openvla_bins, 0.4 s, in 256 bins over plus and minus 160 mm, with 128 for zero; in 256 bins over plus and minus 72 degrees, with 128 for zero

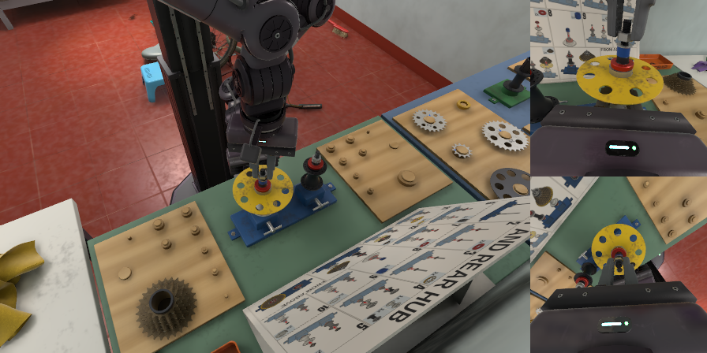R -4 -10 590, -1 61 79, -100 -8 6, 16. L -5 42 664, 24 88 -41, -97 19 -15, 24. Base. Camera 653, 0 -61 -80

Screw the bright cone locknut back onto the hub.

127 129 129 128 140 144 0 128 128 128 128 128 128 0 128 128 128
